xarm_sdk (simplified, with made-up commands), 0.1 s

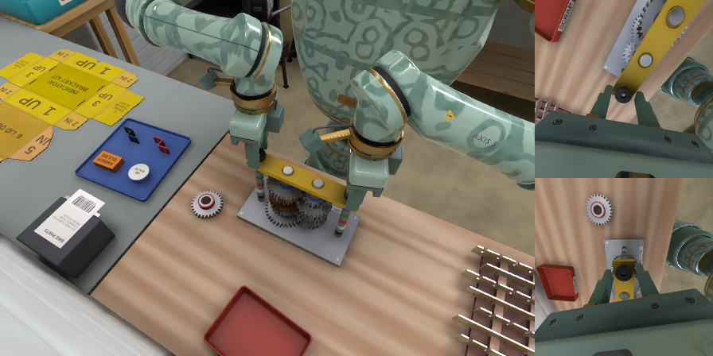R 405 -93 176, 1 1 -100, -98 -22 -1, 40. L 404 94 176, 0 0 -100, -95 -32 0, 40. Base. Camera 726 120 625, -50 -30 -81, -49 87 -2
right.set_servo_cartesian([405.1, -92.5, 176.2, -179.5, 0.2, -77.5])
right.set_gripper_position(310)
left.set_servo_cartesian([403.6, 93.7, 176.2, -179.9, -0.2, -71.1])
left.set_gripper_position(310)
base.move(0.0, 0.0, 0.0)

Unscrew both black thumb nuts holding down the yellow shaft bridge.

right.set_servo_cartesian([404.6, -92.8, 175.7, -179.6, 0.7, -105.5])
left.set_servo_cartesian([404.1, 93.5, 175.4, -180.1, 0.3, -99.6])
